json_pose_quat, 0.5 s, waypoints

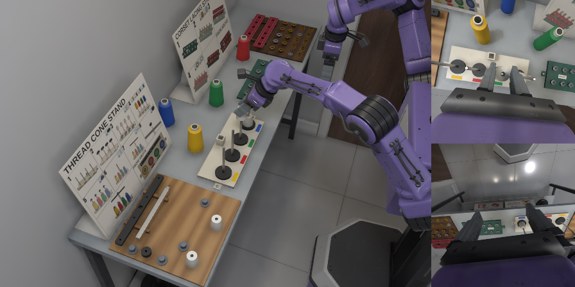R 379 -191 259, 0 0 -100, 0 100 0, 94. L 620 -33 165, 54 -5 -84, -9 -100 0, 32. Base. Camera 405 960 1131, 19 -64 -75, -96 -29 0
{"right": {"position": [0.379, -0.191, 0.259], "rotation": [0.000, -0.001, 1.000, 0.001], "gripper": 0.094}, "left": {"position": [0.620, -0.033, 0.165], "rotation": [0.014, 0.958, -0.044, 0.283], "gripper": 0.032}, "base": [0.000, 0.000, 0.000]}

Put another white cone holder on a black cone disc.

{"left": {"position": [0.620, -0.033, 0.077], "rotation": [0.014, 0.958, -0.045, 0.284], "gripper": 0.027}}
